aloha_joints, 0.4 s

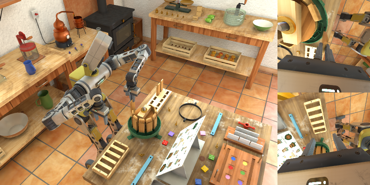R joints 126 66 -93 113 -63 112 141, 341 -292 352, 0 0 -100, -100 0 0, 58. L joints 119 23 -102 110 115 -82 -7, 354 40 252, 0 1 -100, -100 0 0, 10. Torso joints 409. Base. Camera 1005 -924 1358, -39 63 -67, 86 50 -3
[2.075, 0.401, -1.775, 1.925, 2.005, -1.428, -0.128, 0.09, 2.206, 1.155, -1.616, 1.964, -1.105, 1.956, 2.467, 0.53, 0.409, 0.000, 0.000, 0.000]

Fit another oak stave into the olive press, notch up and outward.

[2.039, 0.280, -1.776, 1.755, 1.998, -1.432, -0.173, 0.00, 2.206, 1.156, -1.616, 1.964, -1.105, 1.955, 2.467, 0.53, 0.409, 0.000, 0.000, 0.000]
